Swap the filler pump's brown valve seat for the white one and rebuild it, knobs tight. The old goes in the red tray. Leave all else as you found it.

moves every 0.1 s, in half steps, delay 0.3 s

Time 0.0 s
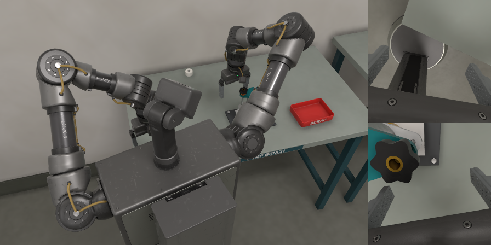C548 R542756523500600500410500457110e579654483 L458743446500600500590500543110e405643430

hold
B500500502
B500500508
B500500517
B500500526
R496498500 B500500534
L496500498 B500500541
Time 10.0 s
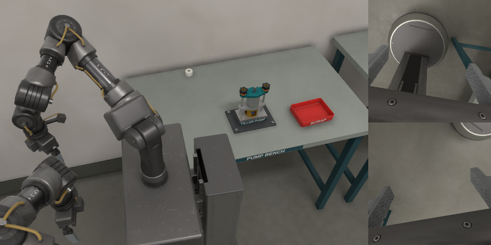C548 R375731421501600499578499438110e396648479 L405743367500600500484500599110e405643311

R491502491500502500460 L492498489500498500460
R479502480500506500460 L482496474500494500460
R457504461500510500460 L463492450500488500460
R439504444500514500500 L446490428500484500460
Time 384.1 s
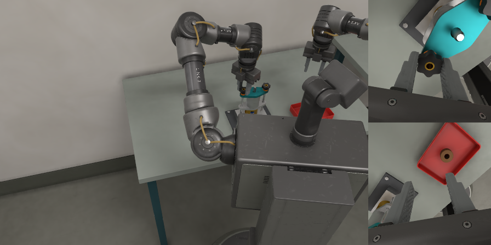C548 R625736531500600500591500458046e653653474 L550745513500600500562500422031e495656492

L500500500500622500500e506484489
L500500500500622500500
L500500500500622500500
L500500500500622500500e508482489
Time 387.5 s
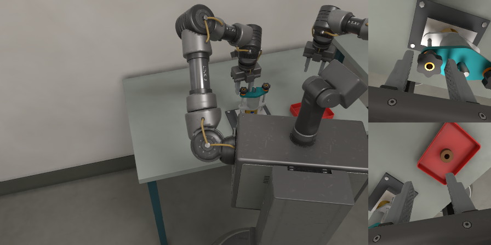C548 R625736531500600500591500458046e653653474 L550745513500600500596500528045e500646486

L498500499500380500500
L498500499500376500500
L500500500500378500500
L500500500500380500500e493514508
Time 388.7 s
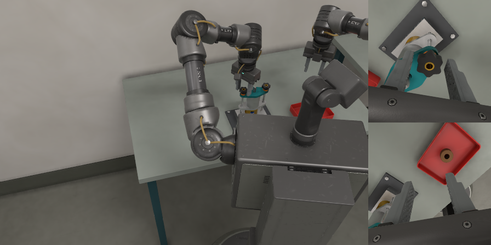C548 R625736531500600500591500458046e653653474 L550745513500600500415500552045e495655492

L500500500500378500500e502504501
L501498498500378500500e505492496
L501498498500378500500
L500498500500378500500e500506504
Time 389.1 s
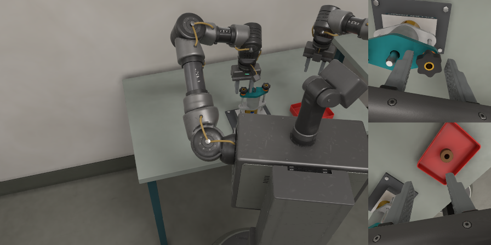C548 R625736531500600500591500458046e653653474 L550745513500600500404500471045e494658493

L500502500500378500500e503498499
L499500502500378500500e502492496
L498500499500378500500
L499498497498378499500e497502501
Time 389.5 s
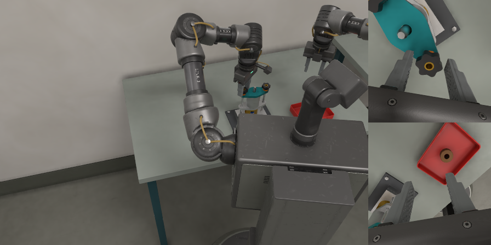C548 R625736531500600500591500458046e653653474 L551745513500600500449500414045e494658494

L501500498498376499500e502496496
L500500500500378500500
L500500500500388500500e498508504
L500500500500426500500
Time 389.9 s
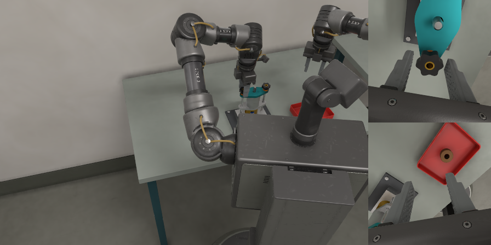C548 R625736531500600500591500458046e653653474 L550745513500600500542500409045e494657493

L500500500500468500477
L500500500500494500500
hold
hold
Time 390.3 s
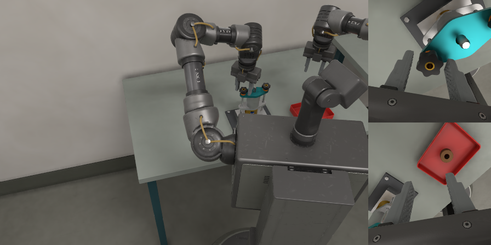C548 R625736531500600500591500458046e653653474 L550745513500600500588500452045e494658494

L500500500500508500500
L500500500500546500500
L500500500500588500500
L500500500500614500500e505482491
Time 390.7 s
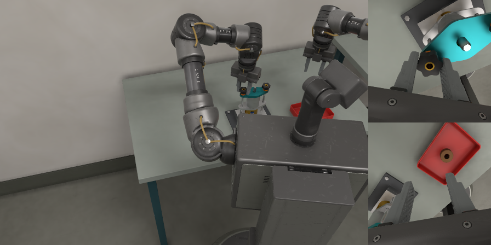C548 R625736531500600500591500458046e653653474 L551745513500600500588500452031e494658494

L500500500500618500500
L500500500500620500500
L500500500500620500500e505484491
L500500500500620500500
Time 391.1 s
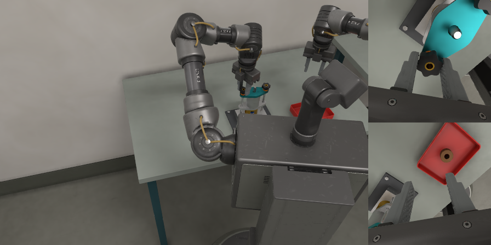C548 R625736531500600500591500458046e653653474 L551745513500600500545500411031e495656492

L500500500500618500500
L500500500500618500500e507482490
L500500500500620500500
L500500500500622500500
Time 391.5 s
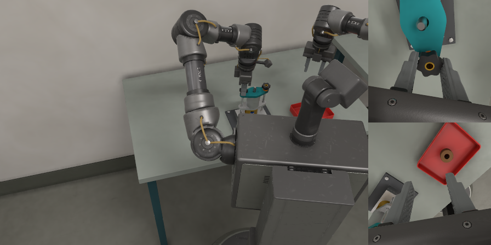C548 R625736531500600500591500458046e653653474 L551745513500600500474500403031e496654491

L500500500500622500500e508484489
L500500500500620500500
L500500500500618500500
L500500500500620500500
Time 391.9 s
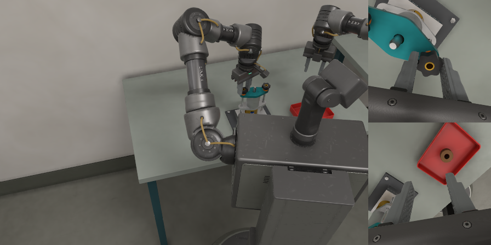C548 R625736531500600500591500458046e653653474 L551745513500600500412500453031e497651490

L500500500500620500500e501496498
L500500500500620500500
L500500500500622500500
L500500500500622500500e497502501
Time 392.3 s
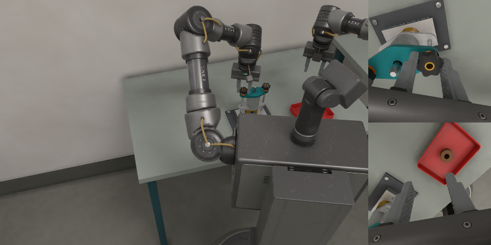C548 R625736531500600500591500458046e653653474 L550745513500600500410500543031e499648487

L500500500500624500500
L500500500500622500500
L498500499500626500500e497500501
L500500500500626500500
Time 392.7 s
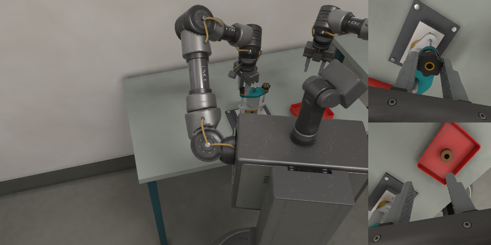C548 R625736531500600500591500458046e653653474 L550745513500600500460500592032e500647487

L500500500500616500500
L500500500500578500500
L501500498500534500500
hold
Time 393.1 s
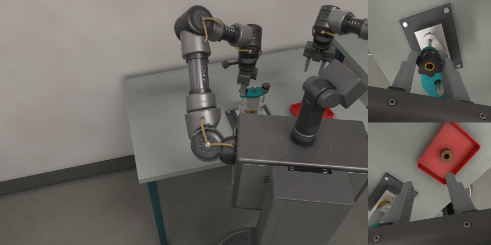C548 R625736531500600500591500458046e653653474 L550745513500600500540500592034e499647488

hold
hold
L500500500500504500513
hold
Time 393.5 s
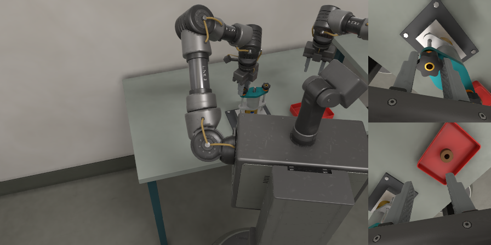C548 R625736531500600500591500458046e653653474 L550745513500600500568500574033e500646487

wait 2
R500498500500498500503
R492500498500488500500
R481500494500474500500 L501498498
R460502490500448500500 L499486497
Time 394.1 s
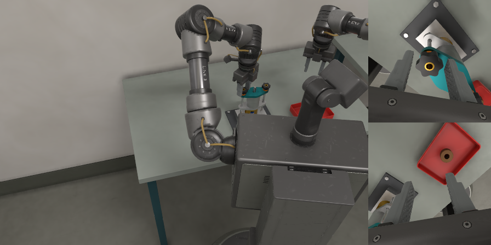C548 R625736531500600500591500458046e653653474 L550745513500600500569500573046e500646487

R443502487500424500500 L498472499
R429502484500404500500e459494500 L494454499
R424502481500398500500 L486446497500500500534
R419504481500392500500 L456454490
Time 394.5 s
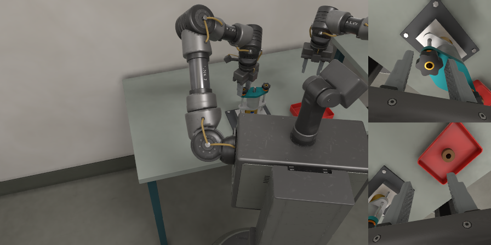C548 R619736530500600500599500483049e648651474 L551744513500600500569500572046e500645486

R421504482500392500500 L424472481e417496480
R419504481500392500500 L393490476
R416504482500390500500e446494496 L377502475e375526478
R416502482500392500500e446500496 L372508472e374530468
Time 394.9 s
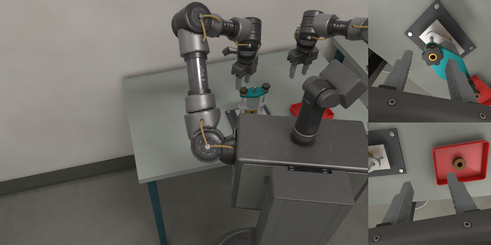C548 R606737526500600500590500544049e641650474 L547735512500600501569500572055e496641481

R421504482499392502500e446504498 L373508470e381528459
R428504482499398502500e451508498 L384506471e398520449
R434502483500408500500e454508498 L398506474e413520451
R452502488500432500500 L425504482e439516462
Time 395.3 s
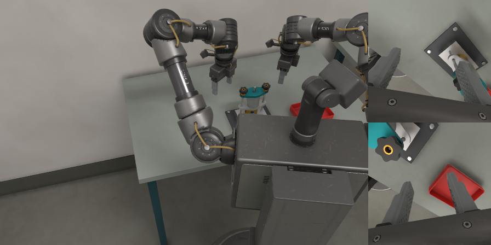C548 R588738522501600500527500596049e626648472 L521735506500600501569499572080e466646474

R469500495500458500500 L453502490e463510476
R488502498499480502500 L480500496e483504489
L494500499e495502497
Le500498500
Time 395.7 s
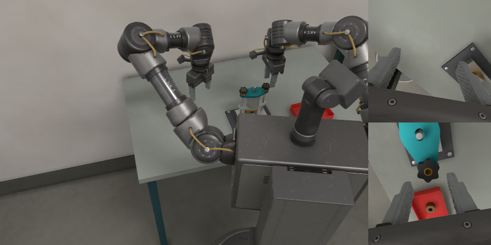C548 R576738519501600500474500597049e619649471 L503736502500600501569499572080e454649467

R500500500500500500500
hold
hold
hold
